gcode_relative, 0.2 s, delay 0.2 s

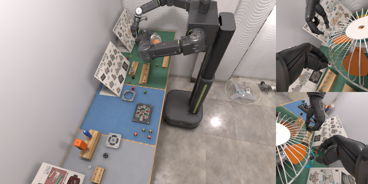R 574 -225 229, 2 6 -100, 27 96 6, 22, tips 12 22 105, 20 57 106, 5 57 105, -8 34 55, -18 33 50. L 512 -112 203, 4 -2 -100, -89 45 -4, 7, tips 13 -28 105, 20 -49 105, 5 -46 105, -9 -36 47, -18 -35 42. Base. Camera 174 1001 1127, 21 -53 -82, -97 -23 -9

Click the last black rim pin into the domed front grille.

T2 G91 G1 X-0.6 Y0.0 Z-0.2 A0.1 B0.1 C-0.5 S0.0
